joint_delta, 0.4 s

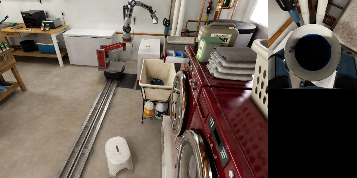R joints -34 9 102 0 32 90, 810 349 1166, 50 34 -80, 56 -83 0, 88, tips 19 -52 147, 18 52 147, -18 51 147, -18 -50 146. Torso joints 374. Base. Camera 785 -2913 1785, -10 81 -58, 99 12 1

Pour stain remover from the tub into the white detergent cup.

R499462386499651501485t500533496i500447487m500448487r500552487 B500500500
